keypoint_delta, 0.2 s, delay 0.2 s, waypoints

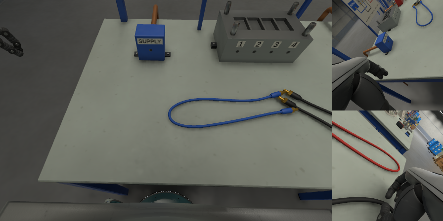R 687 405 57, 0 100 0, 100 0 -4, 4, tips 17 32 106, 19 58 108, 6 43 69. L -413 254 291, 0 100 0, -78 0 -63, 96, tips 15 12 123, 21 -104 125, 4 -107 125. Base. Head 1 59. Camera 419, 0 86 52, 100 0 0

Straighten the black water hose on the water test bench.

R500451500479499500521499499t500488500i498516500m500500506 L501501501498498497498501497t500500500i500498499m500500500 B500500500 E500500
